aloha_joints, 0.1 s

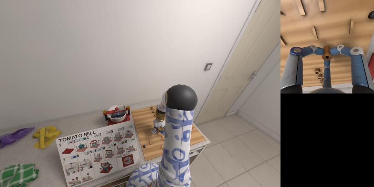R joints 24 23 2 122 0 34 -72, 413 -141 937, 1 1 -100, 65 76 1, 18, tips 0 -18 131, 14 8 132, -15 8 131. Torso joints 579. Base. Camera 24 124 1621, 78 -24 -57, -30 -96 0
[0.421, 0.407, 0.035, 2.134, 0.001, 0.600, -1.255, 0.13, 0.000, -0.018, 0.131, 0.014, 0.008, 0.132, -0.015, 0.008, 0.131, 0.579, 0.000, 0.000, 0.000]

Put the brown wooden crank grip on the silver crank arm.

[0.344, 0.347, 0.048, 2.057, -0.003, 0.742, -1.161, 0.02, 0.000, -0.013, 0.128, 0.006, 0.003, 0.126, -0.007, 0.004, 0.126, 0.579, 0.000, 0.000, 0.000]
